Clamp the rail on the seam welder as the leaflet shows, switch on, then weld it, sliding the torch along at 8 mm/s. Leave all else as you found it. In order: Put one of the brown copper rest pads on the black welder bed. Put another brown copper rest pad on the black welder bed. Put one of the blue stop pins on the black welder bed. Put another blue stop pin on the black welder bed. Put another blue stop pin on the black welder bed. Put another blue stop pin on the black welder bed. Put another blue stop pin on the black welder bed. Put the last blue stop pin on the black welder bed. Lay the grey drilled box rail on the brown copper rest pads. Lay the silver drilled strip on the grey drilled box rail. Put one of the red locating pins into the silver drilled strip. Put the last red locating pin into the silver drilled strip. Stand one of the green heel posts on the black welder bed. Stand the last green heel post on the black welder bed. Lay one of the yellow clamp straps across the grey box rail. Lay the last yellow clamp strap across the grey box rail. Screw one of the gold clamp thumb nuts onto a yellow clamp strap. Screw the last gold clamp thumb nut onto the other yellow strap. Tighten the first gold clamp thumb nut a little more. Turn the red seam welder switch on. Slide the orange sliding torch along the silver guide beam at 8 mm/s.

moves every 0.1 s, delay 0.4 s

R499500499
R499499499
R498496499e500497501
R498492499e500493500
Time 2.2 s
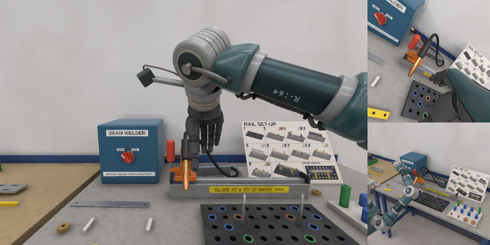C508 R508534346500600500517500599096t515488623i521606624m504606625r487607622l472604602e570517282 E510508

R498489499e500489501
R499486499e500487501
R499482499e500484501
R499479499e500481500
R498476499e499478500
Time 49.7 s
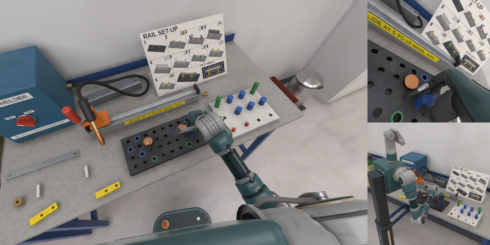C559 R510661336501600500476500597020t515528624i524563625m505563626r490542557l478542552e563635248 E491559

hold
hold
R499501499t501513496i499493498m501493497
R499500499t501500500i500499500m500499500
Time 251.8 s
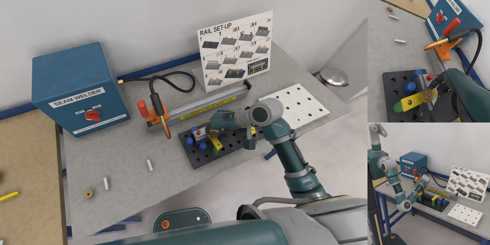C559 R531647323500600500407499537024t515523624i514579626m506545562r490542556l478542551e587624246 E491559

R509500489i502489499
R505500486i503489499
R499499484i503492499
R494500484
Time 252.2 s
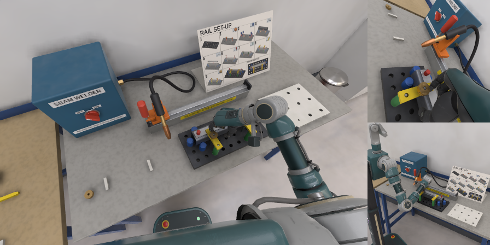C559 R535647325500600501407499537024t515523624i514578626m506545562r490542556l478542551e588623246 E491559

R491500486i501501500
R490501491i500504501
R488501494i500506501
R487500497i499508502
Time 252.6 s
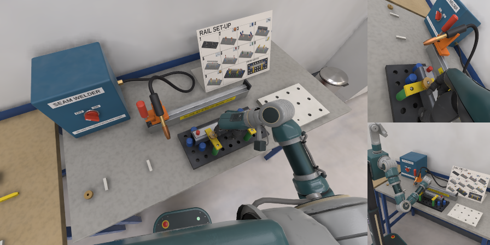C559 R538647321500600501407499537017t515523624i516565625m506545562r490542556l478542551e589623242 E491559

R487500501i499510502
R488500505i498511502
R491500510i498512501
R495500512i498511501
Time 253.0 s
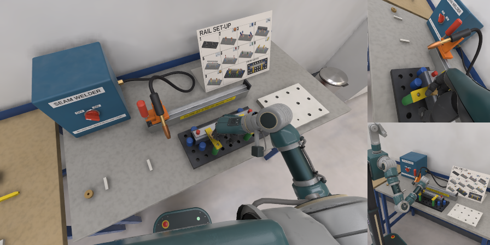C559 R535647318500600501407500537016t515523624i517562624m506545562r490542556l478542551e589623240 E491559

R499500513
R501500510i498502500
Ri499498500
R500499500i500496500
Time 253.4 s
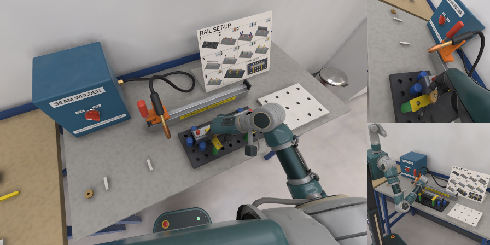C559 R531647318500600500407500536019t515523624i517570625m506545562r490542556l478542551e587624243 E491559

Ri500495500
Ri501494499
Ri501493499
R502499502i501492499
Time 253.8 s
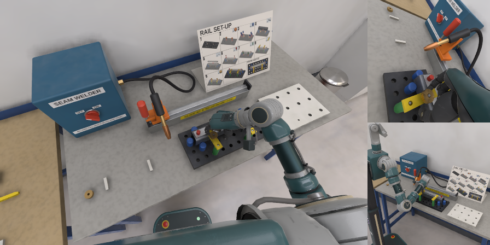C559 R531648322500600500407500537024t515523624i514578626m506545562r490542556l478542551e587624246 E491559

R505499505i501491499
R508499506i501490499
R511500504i501489499
R513500501i501488498
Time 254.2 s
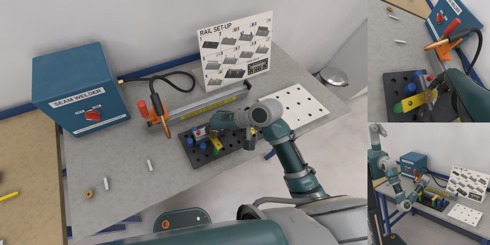C559 R531647322500600500407499537023t515523624i515577626m506545562r490542556l478542551e587624246 E491559

R513500497i502486498
R511500491i502486498
R507499486i503488498e503499488
R501499485i502494499
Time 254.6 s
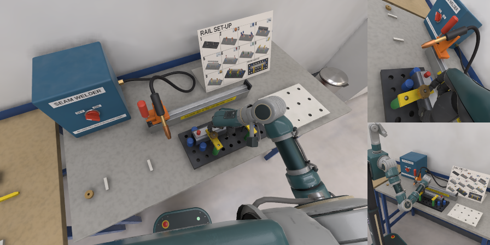C559 R534647324499600501407499537023t515523624i514577626m506545562r490542556l478542551e588624247 E491559

R497500487i500501501
R494501489i499507501m500499503r500499502l500499501
R492500490i499509501m500499505r500498503
R489500492i499511502m500500502l500499501
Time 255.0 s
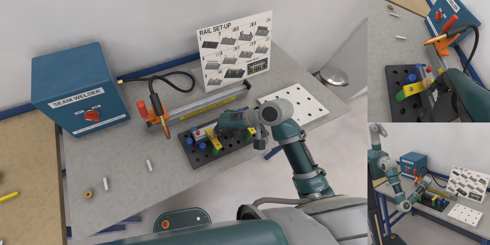C559 R538647322499600501407499537016t515523624i516562624m506545562r490542556l478542551e589622244 E491559

R487500495i499511502m500500502r500500502l500500501
R486500499i499512502l501500501
R487501504i498513502l501500501
R489500508i498514502l501500502
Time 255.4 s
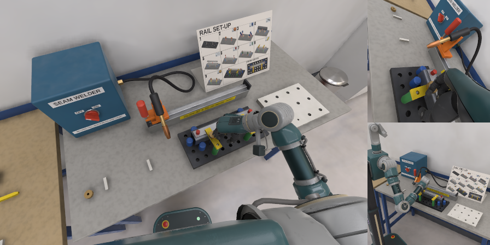C559 R536647318500600501407500537016t515523624i516564624m506544566r490541558l478541552e589623241 E491559

R492500512i498511501
R492500515i498506500
R491500514i499501499
R492500508i500495499m500499502r500500502l500499501
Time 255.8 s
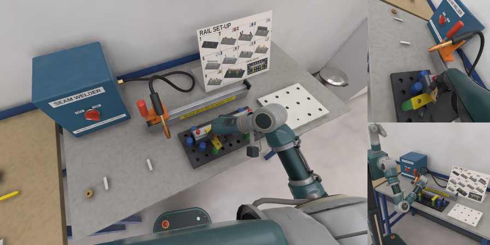C559 R532647318500600500407500536020t515523624i516571626m506544567r490541560l478541553e588624242 E491559

Rt500499501i501493500m500499504r500499503l500498503
Ri501494500m500500505r500498503
Ri501496500m500500504r500499503l501499503
R499499499
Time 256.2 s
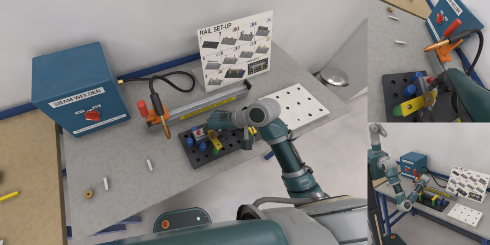C559 R529647323500600500407500537024t515523624i514579626m506544567r490541560l479541554e586625247 E491559

R503499500m500500502r500500502
R509499501r500501502l500500501
R514500502
R513500503
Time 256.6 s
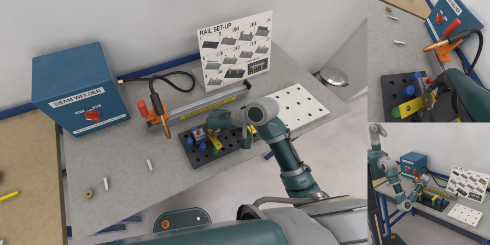C559 R528647323500600500407500537021t515522625i515572626m506543573r490539564l479539558e585625248 E491559

R511500502i500495499
R511500501i500492499e502498498
R514500498i501491499
R517500494i501489499
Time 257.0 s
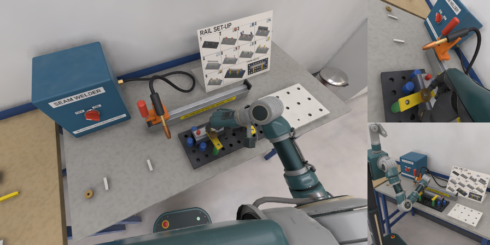C559 R532647324499600501407499537023t515522625i515577626m506543574r490540566l479539559e587624247 E491559

R515500487
R509500479i502491499
R499499477i501500500
R488500479i500504500
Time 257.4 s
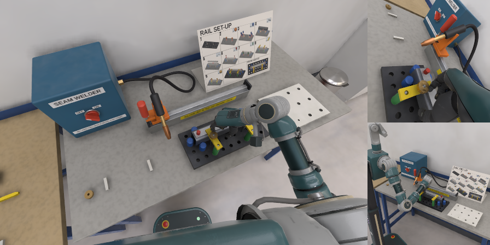C559 R537647324499600501407499537023t515522625i514576626m506543574r490540566l479539559e588623246 E491559

R481500487
R480500497
R484499505
R487500508
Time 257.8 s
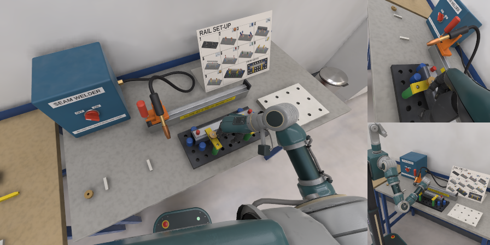C559 R539647318500600501407499537018t515522625i516567625m507543574r490540566l479539559e591622240 E491559

R490500509i499502501
R493499510e493505511
R494499513i498506501
R493500517i498506501
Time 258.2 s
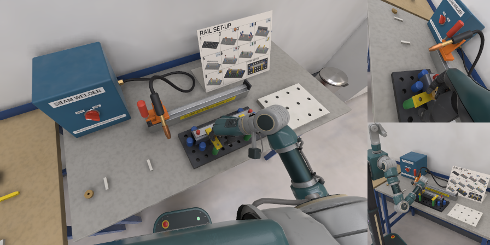C559 R533647317500600500407500537019t515522625i516569625m506544574r490540566l479539559e589623240 E491559

R493500515i497504500
hold
Ri500499500
R499499498i501498500
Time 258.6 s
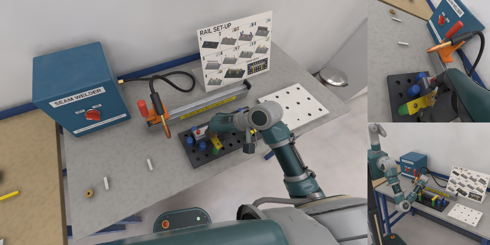C559 R530647321500600500407500536021t515522625i516572626m506544574r490540566l479539559e586625245 E491559

hold
Rt500498500i501500500
Rt500493500i500506500
R499497499t500493500
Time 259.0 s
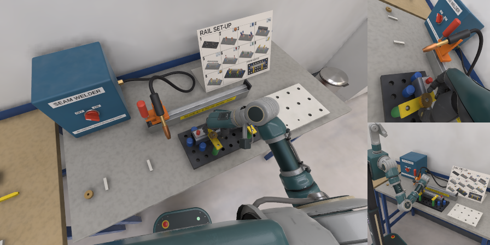C559 R528647323500600500407500537021t515522625i514573626m507544574r490540566l479539559e585625247 E491559

R499490499
R497483498
R487479494500498500500
R474480488500497500500
R459487482500495500500e484508512
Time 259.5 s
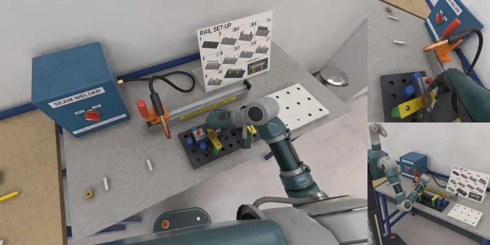C559 R528647323500600500407499537029t515517625i515577626m506544574r490540566l479539559e585625248 E491559

R448494478500494500500e476512510
R442499476500493500500e471513510
R442500476500493500500e469512510
R443500476500493500500e466512510
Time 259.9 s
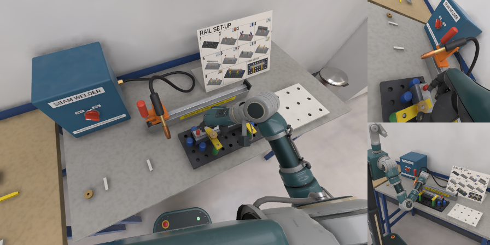C559 R524640321500600501406499535031t515515625i515578626m506544574r490540566l479539559e584625252 E491559

R443499476500492500500e464512510
R443499475500492501500e462510509
R443500475500493501500e460509508
R443500476500493500500e466504514
